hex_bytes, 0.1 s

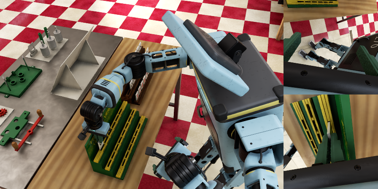R -239 1065 720, 0 100 1, -94 0 33, 4. L 49 840 504, -14 71 69, 65 -46 60, 110. Base. Camera 1253, -3 73 68, 100 4 0

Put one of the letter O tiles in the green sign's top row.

8097FD7FD800800800FF4800800800800800800000800800800
